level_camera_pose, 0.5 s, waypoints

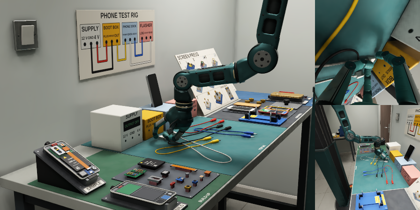R 25 444 1456, -42 75 50, -48 -66 58, 31, tips 0 8 141, 29 16 156, -27 16 156. Base. Camera 454, 0 22 98, 100 1 0
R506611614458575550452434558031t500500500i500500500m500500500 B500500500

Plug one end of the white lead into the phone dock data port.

R506612614458576550452435558026t500483501i495497500m502499500
